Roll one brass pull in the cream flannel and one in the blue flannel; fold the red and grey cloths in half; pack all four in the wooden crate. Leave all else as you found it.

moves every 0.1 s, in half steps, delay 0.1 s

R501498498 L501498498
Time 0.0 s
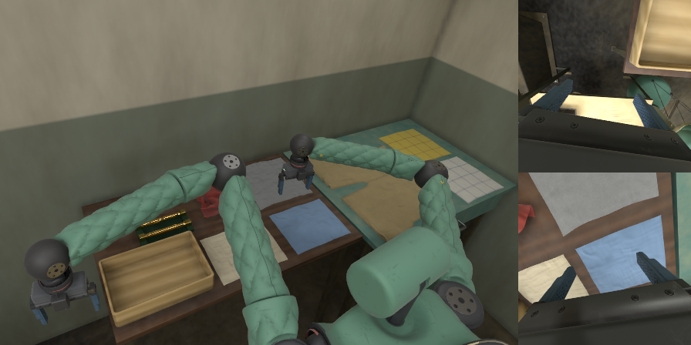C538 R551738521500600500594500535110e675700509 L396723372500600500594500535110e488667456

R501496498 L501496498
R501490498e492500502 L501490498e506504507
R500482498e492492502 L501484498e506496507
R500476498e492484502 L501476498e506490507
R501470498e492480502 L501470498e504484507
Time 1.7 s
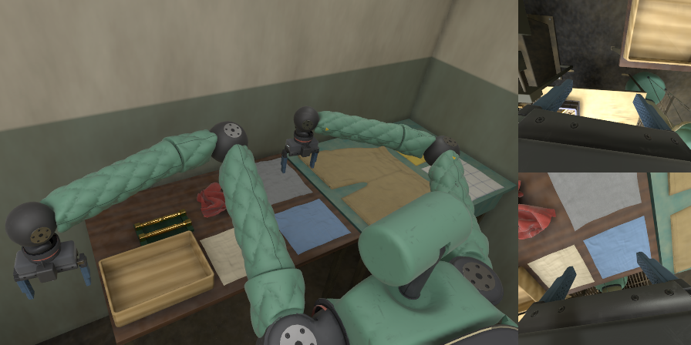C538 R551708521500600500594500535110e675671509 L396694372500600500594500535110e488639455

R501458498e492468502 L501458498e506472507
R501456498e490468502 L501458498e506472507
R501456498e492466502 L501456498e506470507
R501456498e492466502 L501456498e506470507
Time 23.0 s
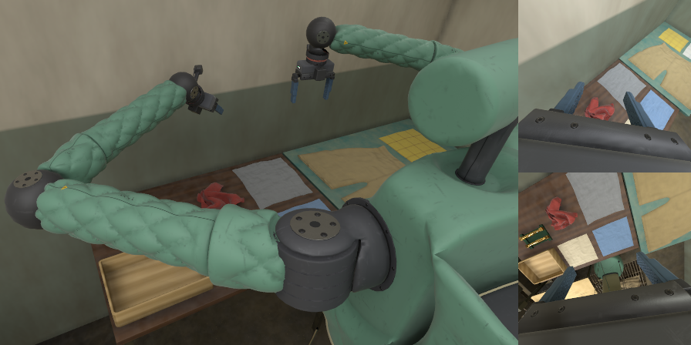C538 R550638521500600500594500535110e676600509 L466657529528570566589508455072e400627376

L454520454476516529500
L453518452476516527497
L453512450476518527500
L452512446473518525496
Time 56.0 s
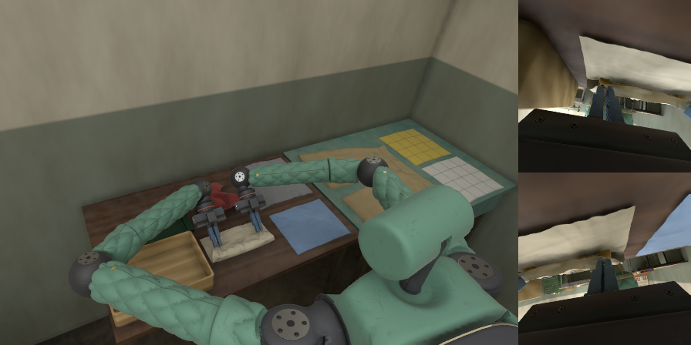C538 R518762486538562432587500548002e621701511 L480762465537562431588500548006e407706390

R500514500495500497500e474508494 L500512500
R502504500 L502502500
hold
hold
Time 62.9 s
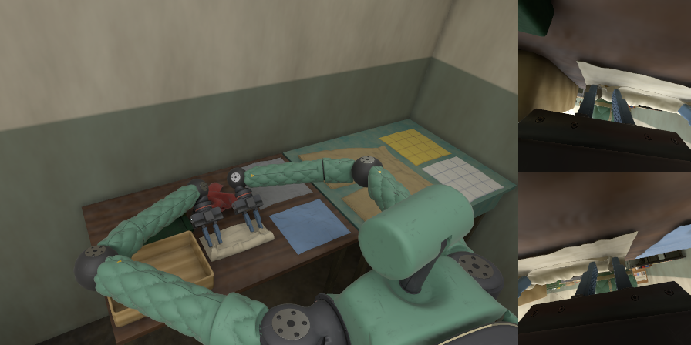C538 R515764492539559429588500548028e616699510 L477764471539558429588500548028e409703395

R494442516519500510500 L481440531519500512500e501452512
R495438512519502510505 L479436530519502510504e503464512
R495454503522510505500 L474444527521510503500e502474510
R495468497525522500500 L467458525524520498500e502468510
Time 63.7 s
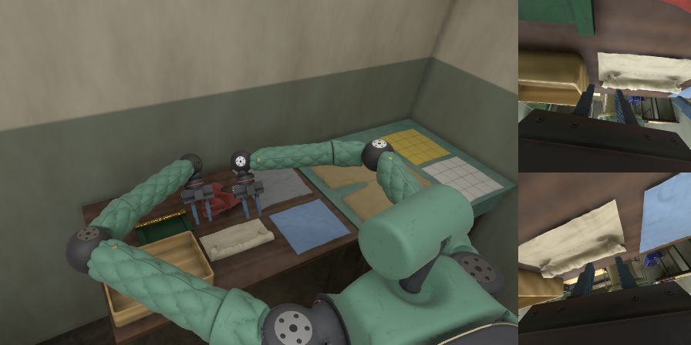C538 R512749493524581446595491528038e624680512 L463746482526579444595489530036e406685393

R498484474526528498500 L437468511524528496500
R499490471526530498503 L435474512526528496504
R499488471528528497500 L437474511526528496500
R501488471528528497503 L439476511525528494500
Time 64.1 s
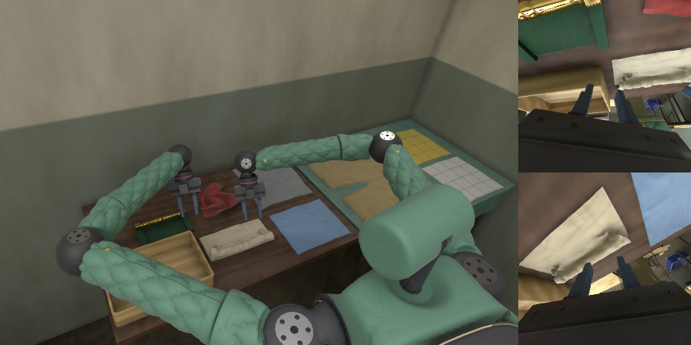C538 R511747488517589457599486509044e626673512 L452741484520586453598483511040e405683388

R501490471527528500500 L445480509524528496500e494496483
R499492471527528500503 L449484510524528496504e494498483
R500494475526528498500 L457488511524526496500e496502484
R498496476526528498500e476456487 L464492511523526494500e495506487
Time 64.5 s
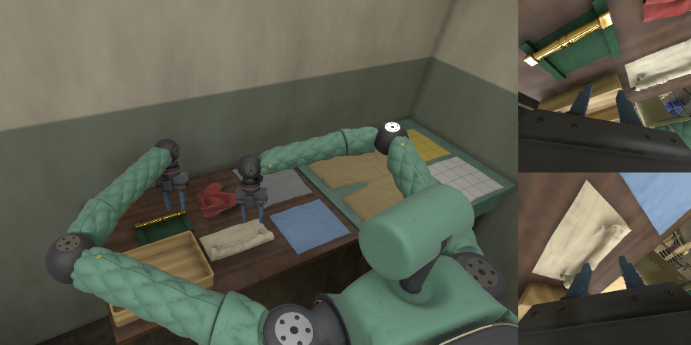C538 R511746482511595472598484486050e627662511 L439738487515592465597479487044e402682382

R497500478523530503500 L470496513520528497500
R493494479518530508500 L475494514516530500500
R497504478515532511500 L478502512513532503500
R495504481515532513503 L480500511513532503500
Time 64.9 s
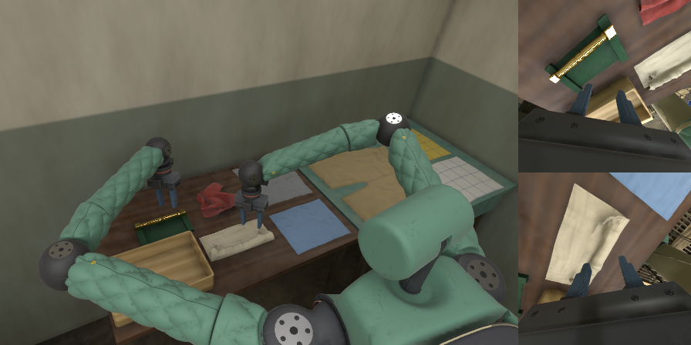C538 R510746478506599486593489464050e625653509 L432737489512596476592480466044e401682378

R495504481517530510500 L480500511513530501500
R495506479517530510500 L480504511513530501500
R493508481515530511500 L480506511513530501500
R494510483515530513500e477484491 L484508510513530501500
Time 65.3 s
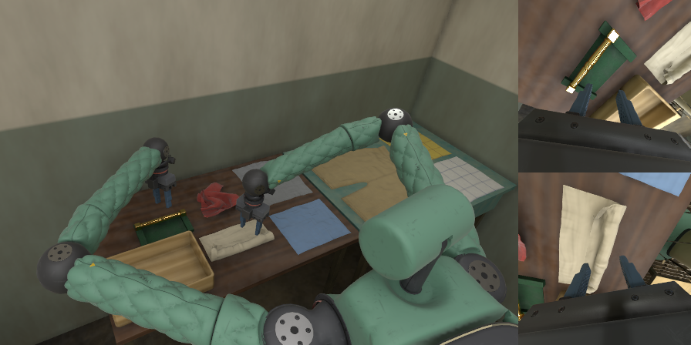C538 R508747474497600498583502444053e624648507 L427738492506598482582485445044e400683377

R493514481515532511500e469482489 L486508510511530503500
R493514481517532510500 L488510511513530503500
R494516483517530510503 L488512509513530503500e500504500
R494518483515530513500 L490518509513530501500
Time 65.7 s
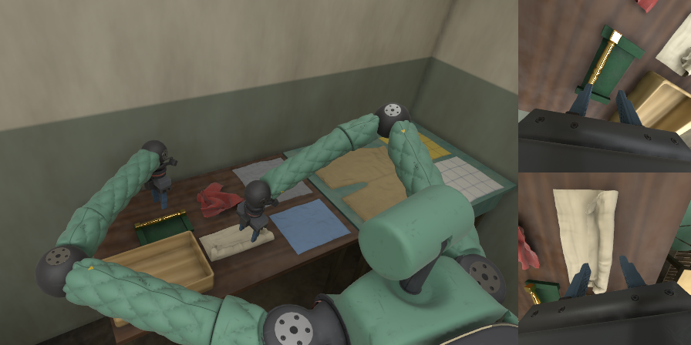C538 R506751470490599510567514428053e619642504 L424741494502599490568491427044e400684375

R494518483515530513500 L494518510513530501500
R494520485515530511500 L498522509511528501500
R497512488510520506500 L499512506509518502500
hold
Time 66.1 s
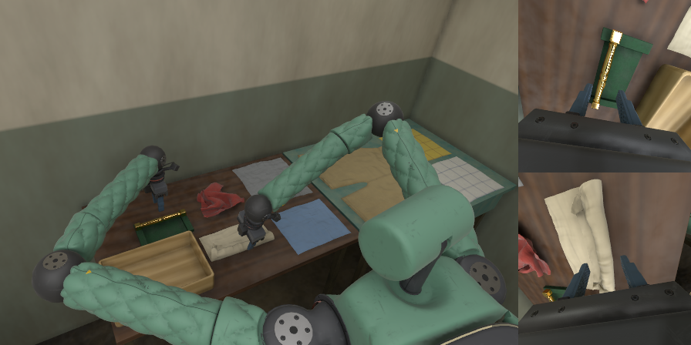C538 R504755467486596524549528417056e612640502 L422745496500600498551498414044e399685373

L502496500
L504496499500500500500
R502498500
R500500500502500501497
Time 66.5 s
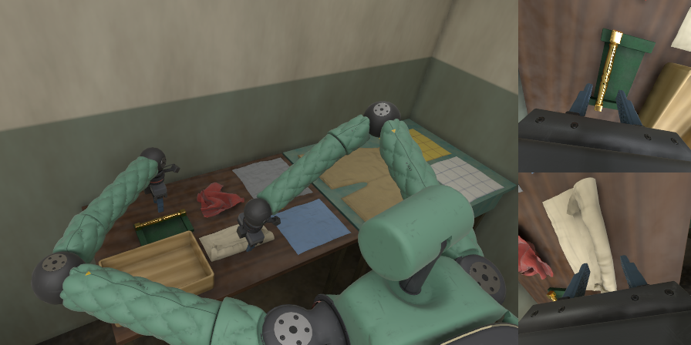C538 R504756467486596526546529416056e611641502 L422746497500600500548500412044e399686372

R496512507510500506500
R494524516519500510500e472512496
R492528518524500513497e466512494
R493524514524500513500
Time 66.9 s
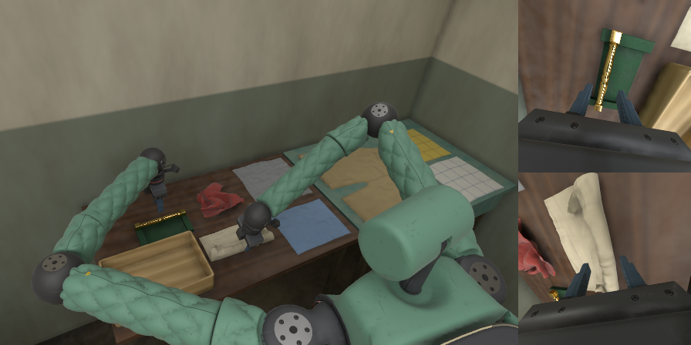C538 R503759469483593532545536418053e608641501 L422746497500600500548500412044e399686372

R498520507519500510500
R501516504512500507500
R502512501507500504500
R502512500505500503488
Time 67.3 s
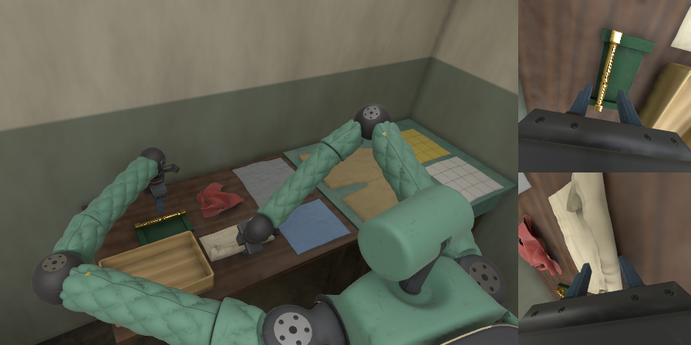C538 R502763471476587544542550424050e603643501 L422746497500600500548500412044e399686372

R501508498
R501506498502500501488 L501496498
R503506497
R503506497
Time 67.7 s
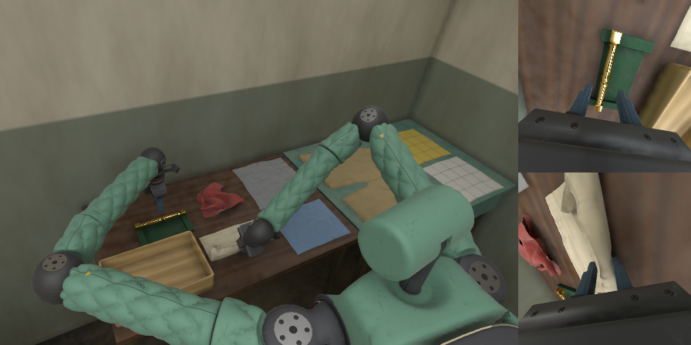C538 R502766471475585546541552425026e602645501 L422746497500600500548500412044e399686372

R503502497
hold
R503502497498500500490
R503502497498500500490
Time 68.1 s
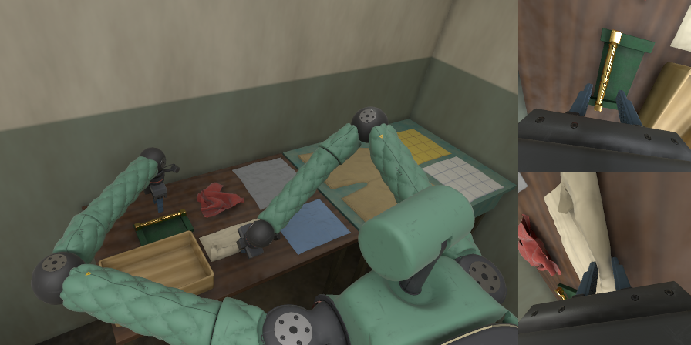C538 R502766471475585546541553426024e602646501 L422746497500600500548500412044e399686372

R503502497500500498490
R503502497500500498490
R504502499500500500490
R504502499
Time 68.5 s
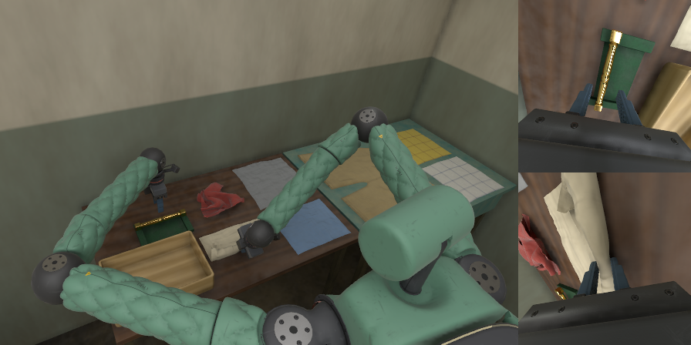C538 R502766471475585546541553426024e602646501 L422746497500600500548500412044e399686372

hold
R504502499495500497500
R502500500484500492500
R502498501471500484500e516504506
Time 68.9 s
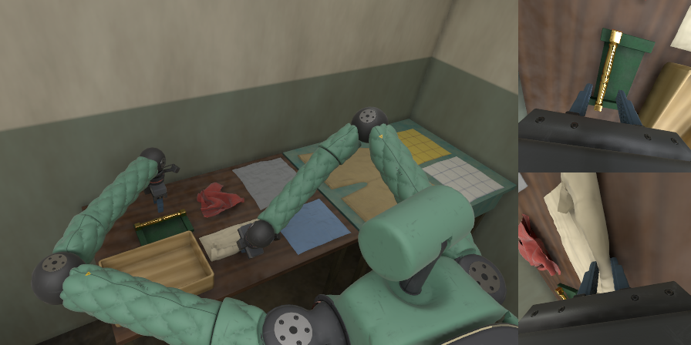C538 R502766471475585546541552425024e602646501 L422746497500600500548500412044e399686372

R500496502464500480500
R500496502464500480500
R501496504465500482500
R499498504465500482500
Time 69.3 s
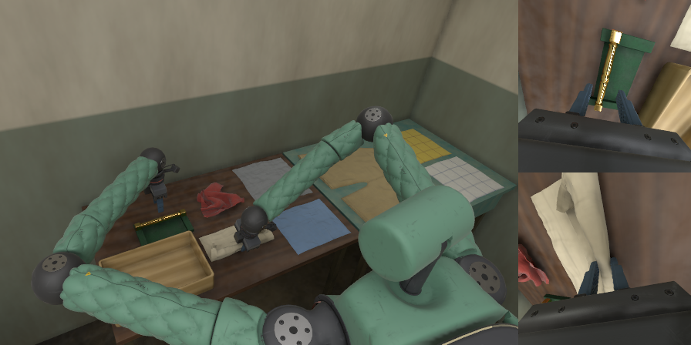C538 R502766471486596526546529416022e606646502 L422746497500600500548500412044e399686372

R499500504465500482490
R501502504464500480490
R501504504464500480491
R500508502462500480494
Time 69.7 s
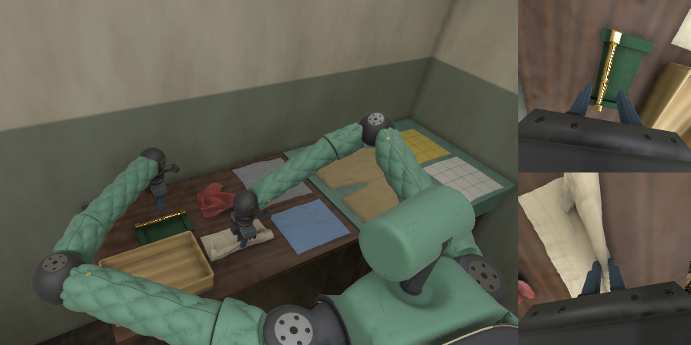C538 R501764472501600499548498413011e610656506 L422746497500600500548500412044e399686372

R500508502462500480495
R501510504464500480500
R502510501464500480500
R502508501464500480500
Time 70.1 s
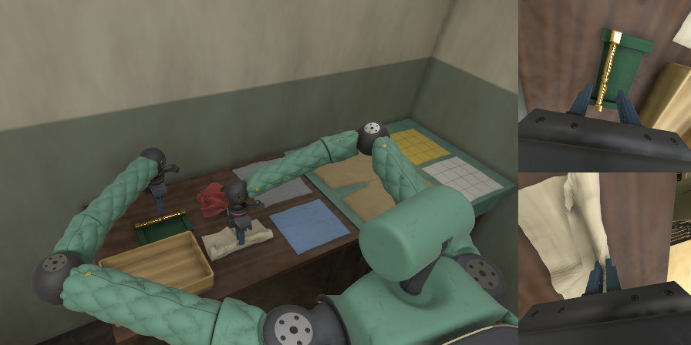C538 R501764473513596476547473416007e610664508 L422746497500600500548500412044e399686372

R502508501464500480500e471566499
R502508501464500480500
R502508500464500480500
R502506501467500481500
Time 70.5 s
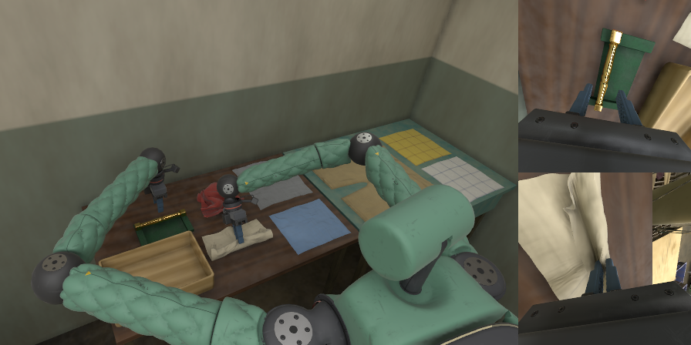C538 R500764474526584453541447426007e606675508 L422746497500600500548500412044e399686372

R502506500479500489500
R503504497491500496500
hold
hold
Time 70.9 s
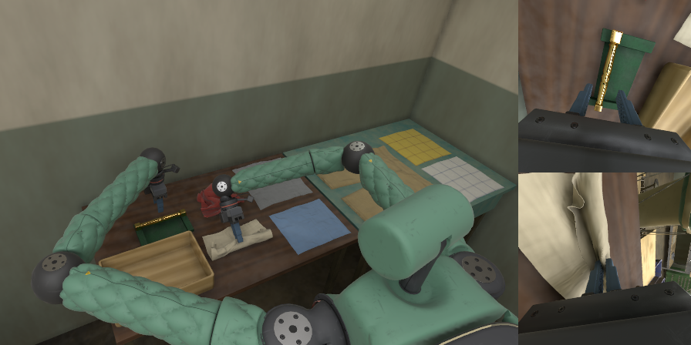C538 R500764474533573440535432436007e603683508 L422746497500600500548500412044e399686372

hold
R507498494500500500513
R508492490500500500523
R508486490
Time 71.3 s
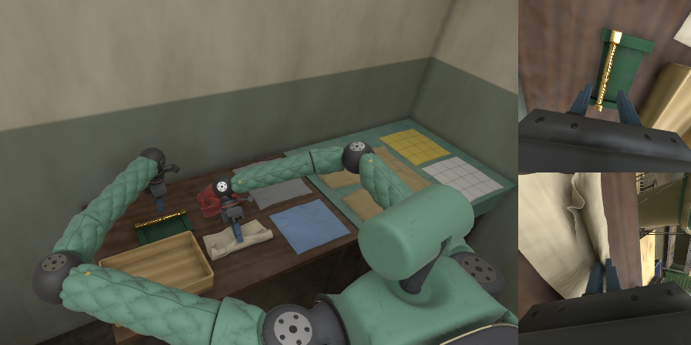C538 R500764474533573440535431436015e603683508 L421746497500600500548500412044e399686372

R504480493
R503484497
hold
hold
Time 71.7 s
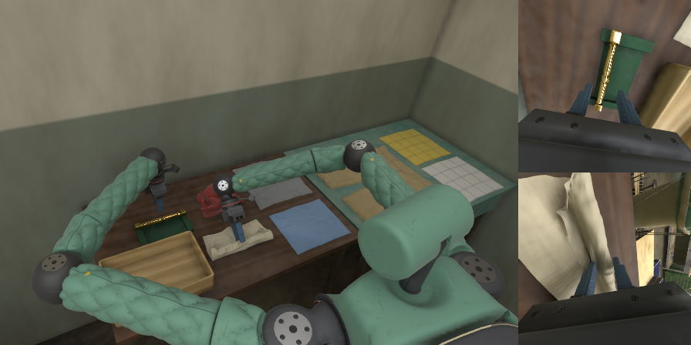C538 R501762473533573440535432436030e604682508 L422746497500600500548500412044e399685372

hold
R499484504505500503500
R497472513512500505500
R494468518515500509500
R496476517513498509500
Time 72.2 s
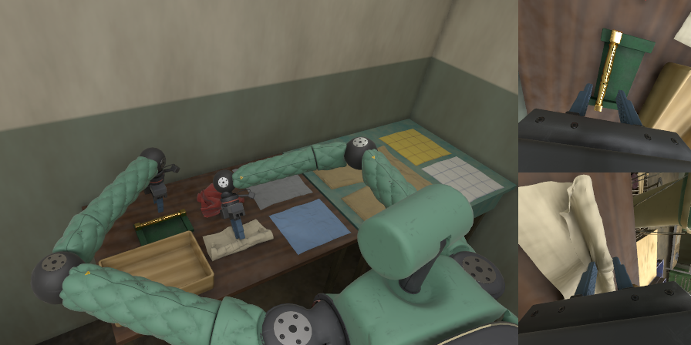C538 R500759475531577444537436433030e604679508 L422746497500600500548500412044e399685372

R497482519509486510500e484486494
R497488521508474515500
R499490521506466517500
R501490522506466517500
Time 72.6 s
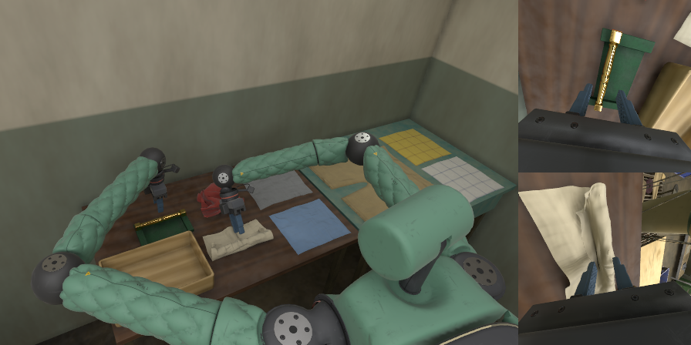C538 R499756479531583454553445436030e604673507 L421746497500600500548500412044e399686372

R503490522506466517500
R503490522506464517500
R503490522506464517500
R504492524506466517500
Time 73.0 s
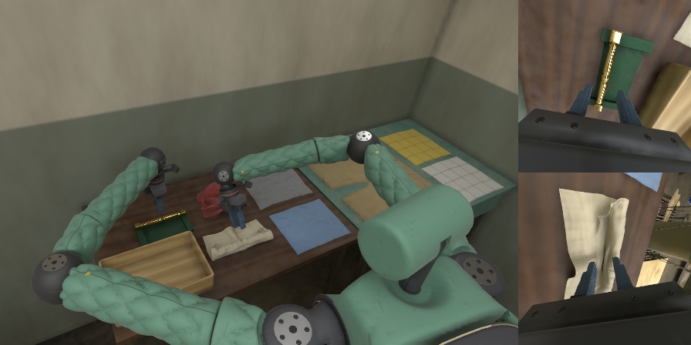C538 R499754484531588464571453448030e605672508 L422746497500600500548500412044e399686372

R506492525506466517500
R509492527506466517500e504496501
R511492526506464517500
R511492526508464517500
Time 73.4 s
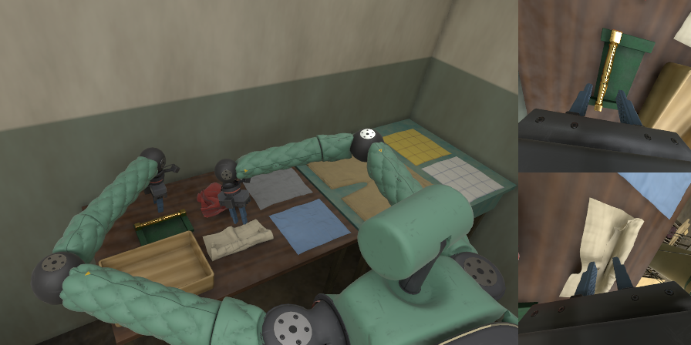C538 R500753489527593475587465465030e608670508 L421746497500600500548500412044e399686372

R510494524508466517500
R513494528506466517500
R515494527506466517500
R513494528506466517500
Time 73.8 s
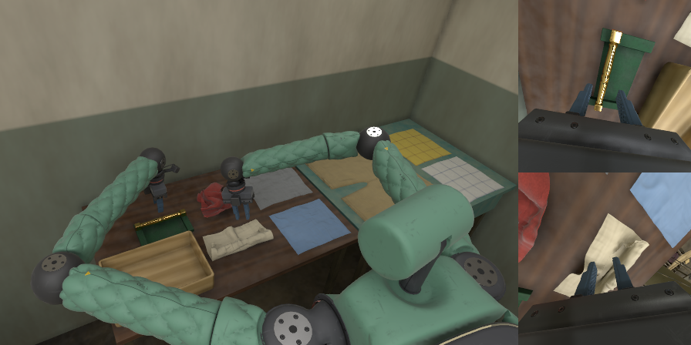C538 R502753495521597486597477487030e613668509 L421746497500600500548500412044e399686372

R515494527506466517500
R515496529506466517500
R517496529506464517500
R517496529506466517500
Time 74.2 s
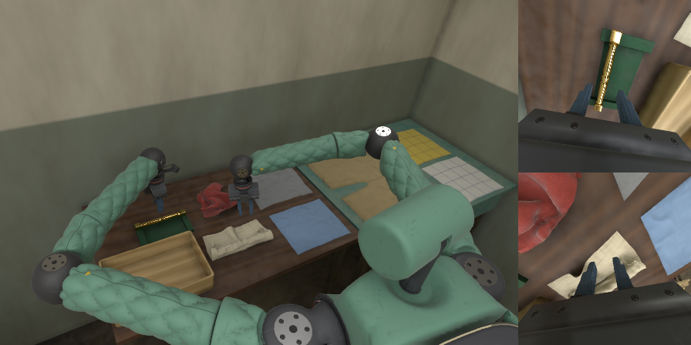C538 R505752501511599494599489511030e621669511 L422746497500600500548500412044e399686372

R519496528506466517500
R519496526506468517500e536510505
R513496518505480511500
hold
